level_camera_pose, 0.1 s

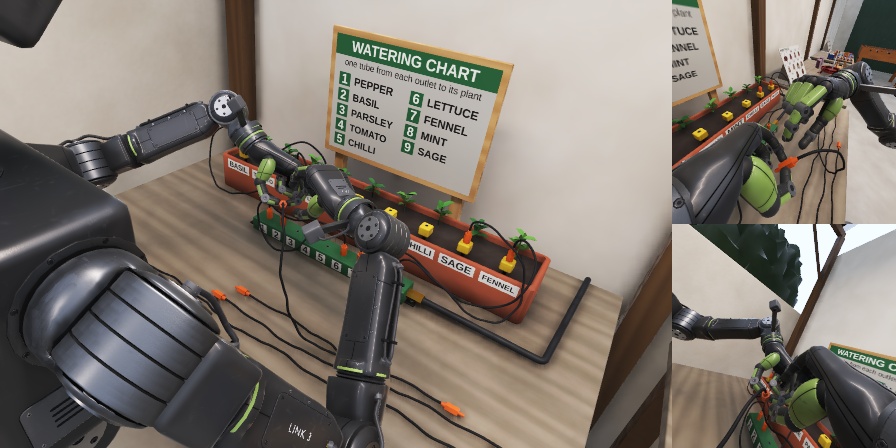R -38 422 709, -51 64 57, -23 -74 63, 22, tips 15 21 124, 15 73 125, 6 43 74, -10 40 66, -21 39 59. L -62 460 728, 8 75 -66, -99 -2 -14, 2, tips 18 -34 106, 19 -57 108, 7 -45 62, -10 -43 56, -22 -42 51. Base. Camera 664, 4 56 83, 100 -8 0
R491605427449564557477426563022t500500500i500500500m500500500r500500500l500500500 L484615432508575434401498486002t500500500i500500500m500500500r500500500l500500500 B500500500

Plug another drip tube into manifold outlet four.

R490606427449564557477426563023t500499500i499500500m500500501l501500500 L484615432508575434401499486000t500495497i501509495l501500500
